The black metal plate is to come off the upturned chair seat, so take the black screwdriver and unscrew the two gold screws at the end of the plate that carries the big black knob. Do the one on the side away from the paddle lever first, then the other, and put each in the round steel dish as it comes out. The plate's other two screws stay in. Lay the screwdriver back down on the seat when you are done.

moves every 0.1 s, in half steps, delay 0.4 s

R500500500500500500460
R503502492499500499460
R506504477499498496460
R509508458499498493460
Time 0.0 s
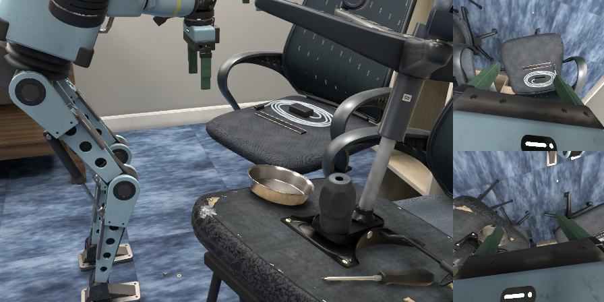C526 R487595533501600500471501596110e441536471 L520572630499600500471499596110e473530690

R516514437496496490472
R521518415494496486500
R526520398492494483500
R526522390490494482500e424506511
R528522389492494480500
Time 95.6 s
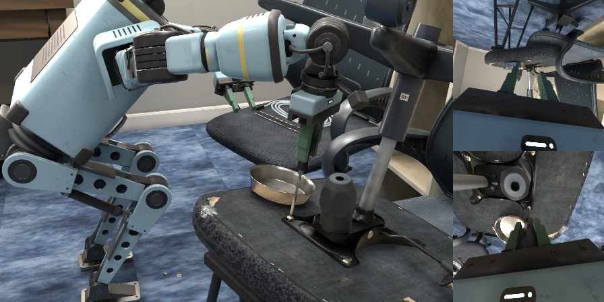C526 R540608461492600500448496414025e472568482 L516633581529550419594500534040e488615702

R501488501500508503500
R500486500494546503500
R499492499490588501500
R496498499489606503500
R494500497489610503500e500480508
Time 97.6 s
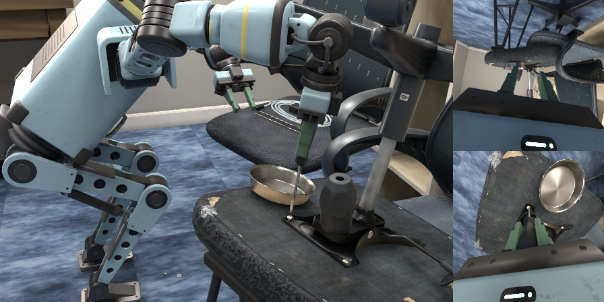C526 R538606462486599503542503591025e474553490 L516633581529550419594500534040e488615702

R504500501489604503500
R503498500492564500500
hold
hold
R500498500500500500500
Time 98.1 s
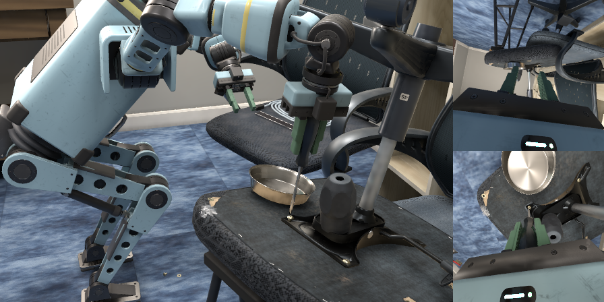C526 R539606463488599505599511510025e476547495 L516633581529550419594500534040e488615702

R500500500
R499504499
R499510496
R499512496e497514489
R499512499501492501500e493516487
R496510499504454501500
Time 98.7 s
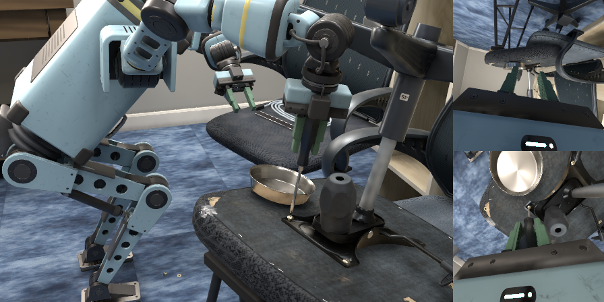C526 R539606463489599504599511500025e476547495 L516633581529550419594500534040e488615702

R494508500508414500500
R493508499511396500500
R494508497511396500500e496516487
R494508497513394499500e497512491
R496508496513390499500e497516489
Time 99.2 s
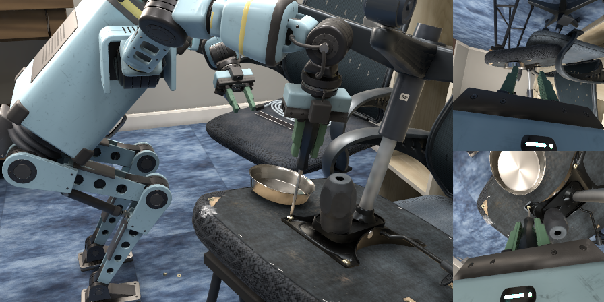C526 R539607463489599504597510523025e474551492 L516633581529550419594500534040e488615702

R496508496514388500500e497522486
R497508494514388500500e496524484
R497508494513386499500e496524484
R499508496513388499500e496522487
R500508494511388500500e500522489
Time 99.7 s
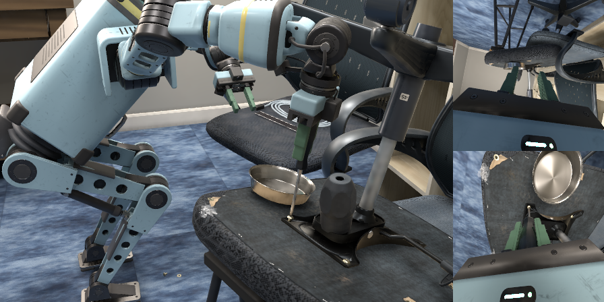C526 R538607462487599502533502594025e473555488 L516633581529550419594500534040e488615702

R501508496513386502500e502522490
R501508496513386502500e502522490
R501508496513388499500e500520489
R501508496513388499500e499520490
R503508497511386500500e500520492
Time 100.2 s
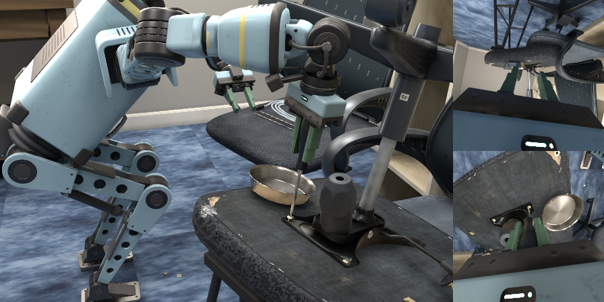C526 R538607461488599500435492576025e472561485 L516633581529550419594500534040e488615702

R503508500511386500500e500520492
R503508500511388500500e501518493
R503508500511388500500e503518494
R504508501511390500500e504516496
R501508501507424501500
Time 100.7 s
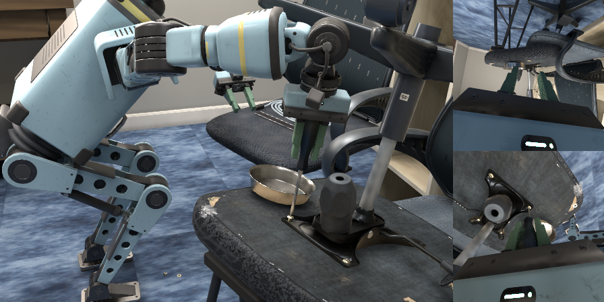C526 R539607460490600499402490480025e471566483 L516633581529550419594500534040e488615702

R499508499504468501500
hold
hold
R500496500
R501486501497508503500
